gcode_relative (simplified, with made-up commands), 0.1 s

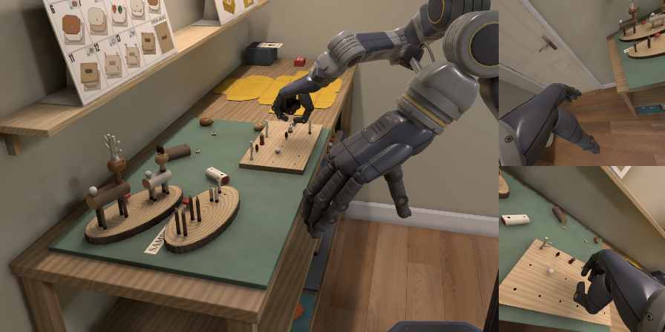R 435 -277 89, 8 -3 -100, 91 -41 8, 4, tips 17 33 106, 18 61 108, 7 43 74, -10 40 66, -22 39 60. L 374 380 233, 0 0 -100, -99 -17 0, 96, tips 15 12 123, 21 -106 124, 4 -106 125, -13 -107 122, -28 -104 102. Base. Camera 475 897 565, 5 -89 -45, -100 -4 -3

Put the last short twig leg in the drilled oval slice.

T1 G91 G1 X-12.3 Y-18.4 Z-0.1 A0.0 B0.1 C-2.3 S4.4
